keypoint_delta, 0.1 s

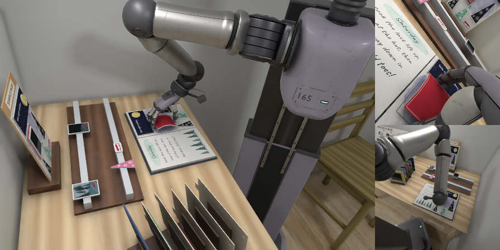R -17 597 781, 1 100 0, -92 1 -40, 64, tips 13 0 104, 20 79 106, 5 76 105, -8 34 54. Base. Camera 623, 7 61 79, 99 -11 0

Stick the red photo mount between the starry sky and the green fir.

R500500500496500498504500502t500502500m500498500r500500500 B500500500
